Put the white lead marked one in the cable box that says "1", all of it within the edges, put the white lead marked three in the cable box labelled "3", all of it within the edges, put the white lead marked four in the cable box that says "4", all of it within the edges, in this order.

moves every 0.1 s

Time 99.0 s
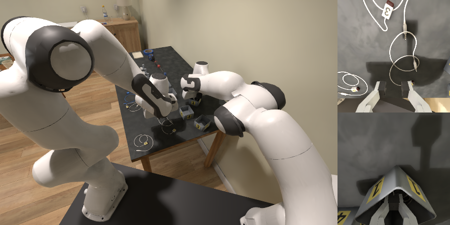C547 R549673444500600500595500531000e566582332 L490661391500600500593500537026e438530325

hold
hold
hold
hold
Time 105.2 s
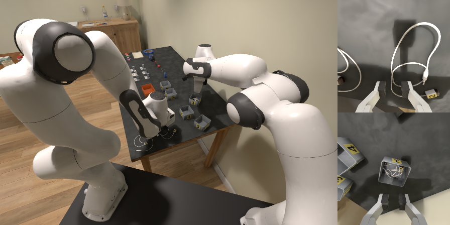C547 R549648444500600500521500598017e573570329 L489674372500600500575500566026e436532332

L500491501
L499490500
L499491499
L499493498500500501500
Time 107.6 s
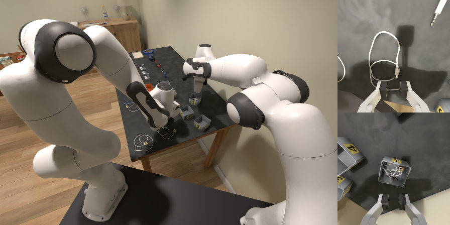C547 R549648444500600500521500598017e573570329 L496670382500600500571500571022e436533334

L503510506
L503513503
L501516502
L500513500
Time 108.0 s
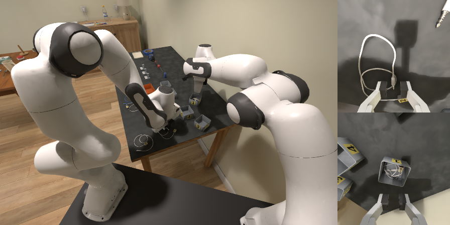C547 R549648444500600500521500598017e573570329 L497676384500600500570500571022e435537344

L500507500
hold
L500501500500500500484
hold
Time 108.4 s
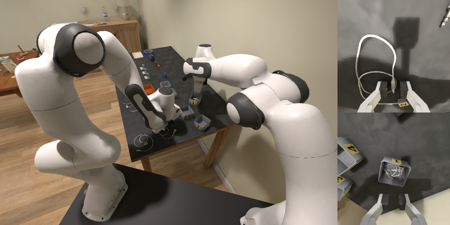C547 R549648444500600500521500598017e573570329 L497677384500600500571500571022e435538346

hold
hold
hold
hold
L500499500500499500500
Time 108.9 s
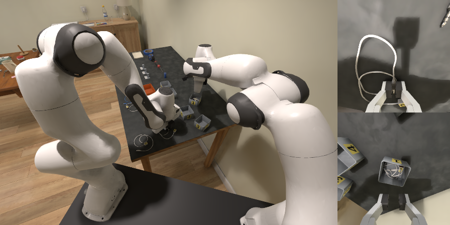C547 R549648444500600500521500598017e573570329 L497677384500600500571500571006e435538346

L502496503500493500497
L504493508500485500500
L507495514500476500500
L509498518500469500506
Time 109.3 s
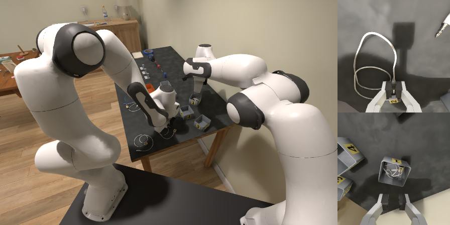C547 R549648444500600500521500598017e573570329 L499675386500600500558500582006e436538345

L509503517500471500500
L506506512501478500513
L503506506501488500500
L501502502500496500500
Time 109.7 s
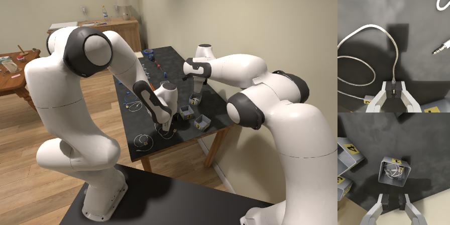C547 R549648444500600500521500598017e573570329 L502677392500600500520500598006e439541349

hold
hold
hold
hold
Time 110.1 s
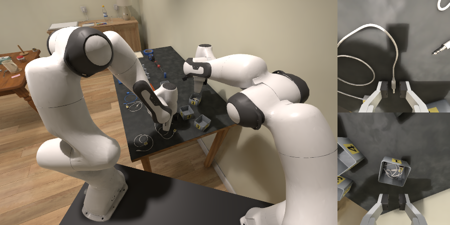C547 R549648444500600500521500598017e573570329 L502677393500600500520500598020e439541349

L500497500
L500492500
L500483500
L500475500
